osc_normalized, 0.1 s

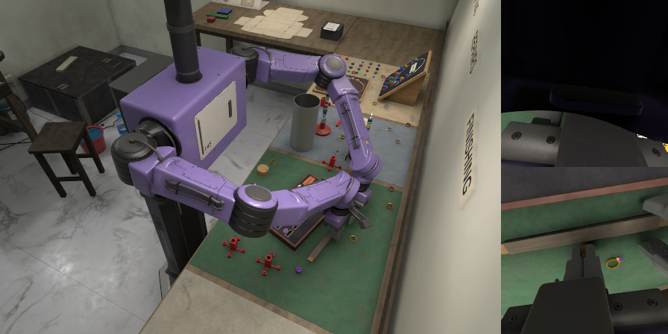R 514 47 33, 10 -2 -99, 21 98 0, 5. L 513 138 24, -6 -25 -97, -98 21 0, 45. Base. Camera 563 -606 930, -34 62 -70, 88 47 -1

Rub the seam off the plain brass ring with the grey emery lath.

[0.005, -0.001, -0.003, 0.000, 0.000, 0.000, 1.00, 0.000, 0.000, 0.000, 0.000, 0.000, 0.000, 0.03, 0.000, 0.000, 0.000]
